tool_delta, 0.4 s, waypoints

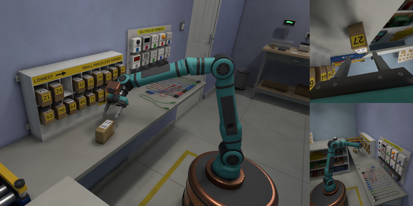R -189 616 1013, -27 54 -79, 95 0 -32, 64. Base. Camera 728, 4 46 89, 100 -9 0

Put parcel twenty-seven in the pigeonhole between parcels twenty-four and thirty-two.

R514501515501500501496 B500500500
